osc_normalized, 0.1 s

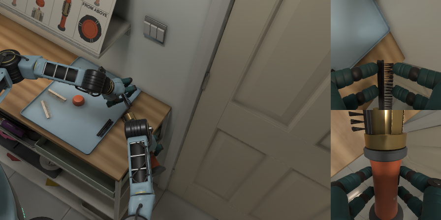R 564 -5 95, 28 4 -96, 96 -10 28, 34, tips 18 -25 130, 19 25 130, -19 24 130, -19 -24 131. L 604 234 130, 61 9 -79, 79 -16 59, 17, tips 19 16 109, 19 -17 108, -19 -17 108, -19 16 108. Base. Camera 178 -460 1213, 40 42 -81, 84 -53 13

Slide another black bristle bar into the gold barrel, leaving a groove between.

[0.000, 0.000, 0.000, 0.000, 0.000, 0.000, 0.66, 0.000, 0.000, 0.000, 0.000, 0.000, 0.000, 0.000, 0.000, 0.000, 0.000, 0.000, 0.000, 0.001, 0.000, 0.003, 0.000, 0.000, 0.000, 0.96, 0.000, 0.000, 0.000, 0.000, 0.000, 0.000, 0.000, 0.000, 0.000, 0.000, 0.000, 0.000, 0.000, 0.000, 0.000]
